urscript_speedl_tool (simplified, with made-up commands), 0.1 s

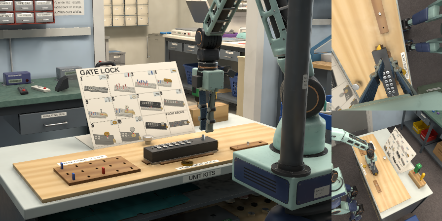R 131 404 1510, -1 100 -1, 51 0 -86, 21. Base. Camera 1395, 0 23 97, 100 0 0

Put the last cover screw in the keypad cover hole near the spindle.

speedl(in_tool([0.225, 0.019, -0.002, 0.00, 0.00, 0.00]), a=5)
rq_move(216)
set_base([0.000, 0.000, 0.00])
